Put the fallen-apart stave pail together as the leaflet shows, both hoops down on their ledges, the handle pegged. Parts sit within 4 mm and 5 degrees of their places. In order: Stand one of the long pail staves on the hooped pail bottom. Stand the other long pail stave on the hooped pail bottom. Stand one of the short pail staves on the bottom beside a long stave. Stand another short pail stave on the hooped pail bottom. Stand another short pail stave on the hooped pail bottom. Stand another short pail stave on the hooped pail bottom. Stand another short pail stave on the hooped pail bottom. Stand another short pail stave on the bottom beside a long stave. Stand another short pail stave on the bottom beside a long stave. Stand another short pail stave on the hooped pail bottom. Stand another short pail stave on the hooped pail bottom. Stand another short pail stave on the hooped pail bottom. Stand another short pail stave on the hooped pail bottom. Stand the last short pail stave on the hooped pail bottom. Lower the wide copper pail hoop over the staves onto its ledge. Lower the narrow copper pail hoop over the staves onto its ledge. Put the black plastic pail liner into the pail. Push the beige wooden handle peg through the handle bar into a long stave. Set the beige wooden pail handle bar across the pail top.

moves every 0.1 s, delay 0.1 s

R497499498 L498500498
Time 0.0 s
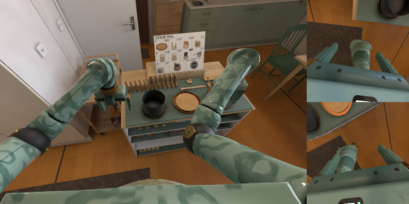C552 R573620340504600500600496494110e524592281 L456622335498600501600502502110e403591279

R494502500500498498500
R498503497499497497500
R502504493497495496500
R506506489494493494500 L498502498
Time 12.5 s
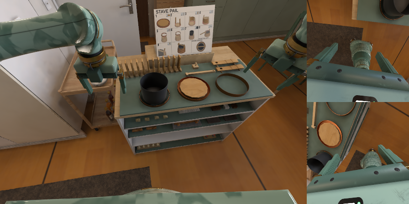C552 R597584339499599517573512433110e623544262 L457586328497600501600503501110e387534290

R496520499e499525506 L498523499e526514520
R496519499e499525506 L498522499e525513520
R497520498e499526506 L498522498e525514520
R498518499e499524506 L497521498e525514520
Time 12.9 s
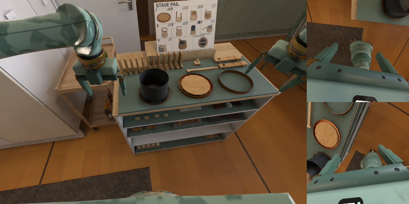C552 R597584336499599517573512433110e624544260 L457586326497600501600503502110e387532289

R497518499e499523506 L497520499e525512520
R496518499e499523506 L497520499e525512520
R497516499e499522506 L498518499e525511520
R497515498e500521505 L498518499e525511520
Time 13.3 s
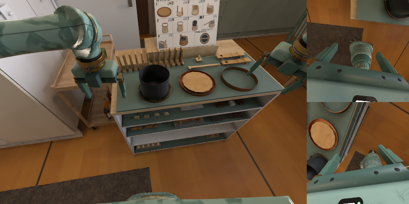C552 R598584334499599517573512433110e624545258 L457586323497600501600503501110e386532288

R497517498e500523505 L498520499e524512520
R497518499e500523505 L497520499e524512520
R497517499e500522505 L497519499e524510520
R497516499e500522505 L498519498e524509520
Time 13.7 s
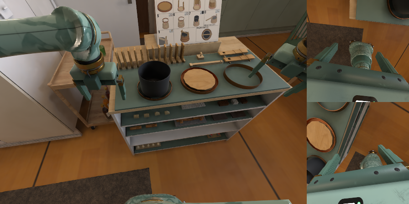C552 R598584331499599517573512433110e625544255 L458586320497600501600503502110e386529286

R497515498e500522505 L498518498e524509520
R497512498e500521505 L498514499e523506520
R497508499e500518505 L498510499e524503519
R497504499e499512505 L497506499e524498517
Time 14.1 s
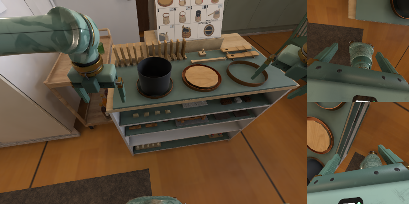C552 R598583328499599517573512433110e626544252 L458585318497600501600503502110e386527285

Re499506503 Le524494515
hold
R496499498 L498502498
L498502499
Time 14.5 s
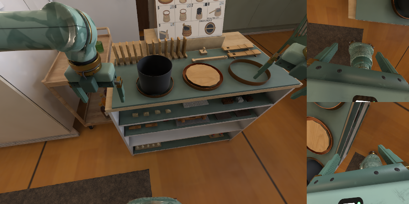C552 R598581326499599517573512433110e627542251 L458583316497600501600503502110e386523284

hold
hold
B501498500
B503495501
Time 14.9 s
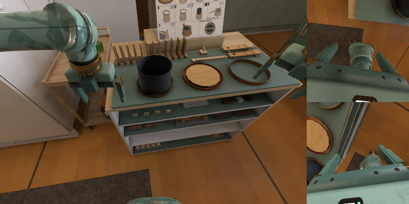C553 R598581326499599517573512433110e627543251 L458583316497600501600503502110e386524284

R498499500 B506491501
R498500501500500500500 B508488502
B509485502
B511482502
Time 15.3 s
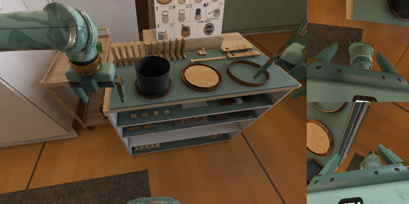C552 R598581327499599517573512433110e627543251 L458583316497600501600503502110e386524284

L498501498 B513479503
B515477503
R497501504 B516474503
B517472504
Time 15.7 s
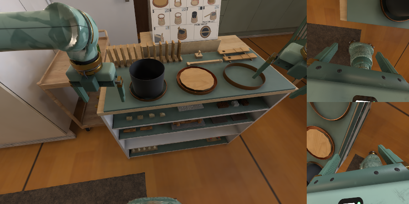C551 R598580330499598518573513433110e626544260 L458582319497600502600503501110e386525291

B520469505
B522467505
B523465505
B523463505
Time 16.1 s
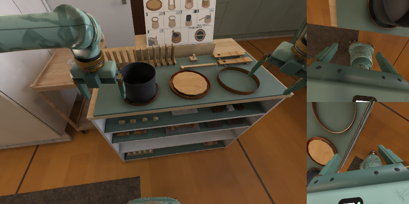C551 R598581334499599517573512433110e626545266 L457584323497600500600503502110e389526294

B524462505
B525461506
B525460506
R500501500 B526460506
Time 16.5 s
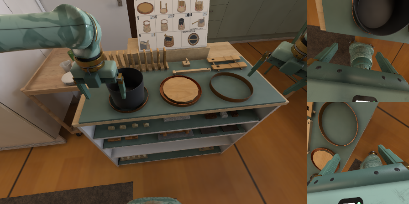C551 R598581335499598517573512433110e624545266 L457584324497600501600503502110e388526294

B527461507
B526459505
B525457505
B525458506
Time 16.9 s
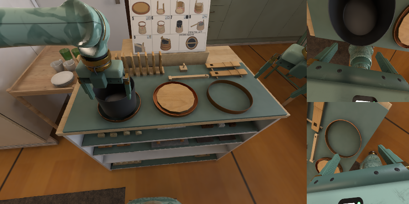C552 R605581331499599517573512433110e633543257 L464583321497600501600503501110e398522293

R495499503500500499500 L495503503500500499500 B526460506
B526460506
B525461505
B523462505
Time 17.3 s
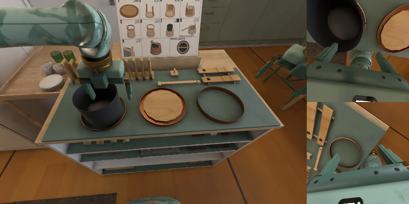C552 R605581331499598517573512433110e634543257 L465583321497600501600503501110e399522293

B522464505
B522466505
B521468504
B519470504
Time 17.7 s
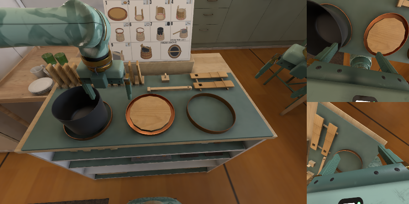C552 R605581331499598517573512433110e634543257 L465583321497600501600503501110e399522293

B517473504
B516475504
R499499499 B514478503
B512480502
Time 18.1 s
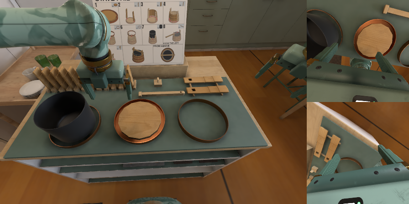C552 R605581331499598517573512433110e635543258 L465583321497600501600503501110e400522294

B510483502
B509486502
B507490502
B505493501
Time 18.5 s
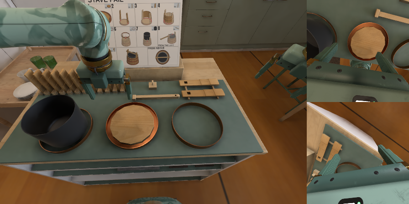C552 R605581331499598517573512433110e633543257 L465583321497600501600503501110e399522293

B502496500
hold
hold
hold
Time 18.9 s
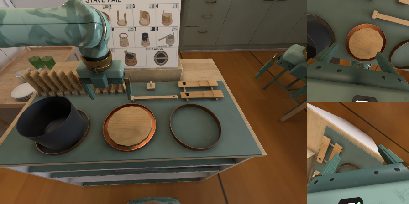C552 R605581331499598517573512433110e634543257 L465583321497600501600503501110e399522293

hold
hold
hold
R503499493500492500500 L502494500500496497460
